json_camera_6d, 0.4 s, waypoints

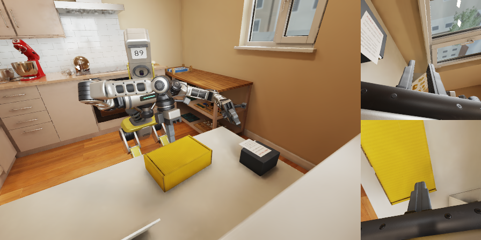R -34 73 625, 15 94 30, 57 16 -81, 0. L 259 -4 753, 1 42 -91, -45 -81 -38, 25. Base. Camera 1309, -3 -89 -45
{"right": {"position": [-0.034, 0.073, 0.625], "rotation": [0.810, -0.288, 0.511, 0.567, 0.164, -0.807], "gripper": 0.000}, "left": {"position": [0.259, -0.004, 0.753], "rotation": [0.893, -0.413, -0.180, -0.451, -0.809, -0.377], "gripper": 0.025}, "base": [0.000, 0.000, 0.000]}

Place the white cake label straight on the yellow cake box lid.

{"right": {"position": [-0.035, 0.073, 0.609], "rotation": [0.810, -0.294, 0.507, 0.564, 0.158, -0.810], "gripper": 0.000}, "left": {"position": [0.299, 0.047, 0.800], "rotation": [0.978, -0.125, 0.167, -0.036, -0.891, -0.453], "gripper": 0.025}, "base": [0.000, 0.000, 0.000]}
